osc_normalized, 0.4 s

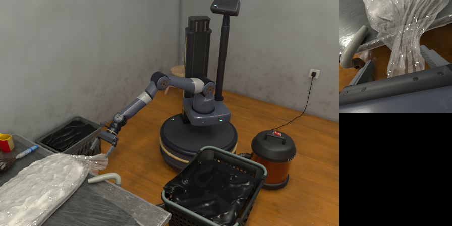R 380 -726 80, 56 -60 -57, -73 -68 0, 110. Camera 1889 -658 1229, -83 19 -52, 21 98 2

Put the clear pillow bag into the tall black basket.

[0.010, -0.046, -0.069, 0.001, -0.001, -0.007, -1.00]
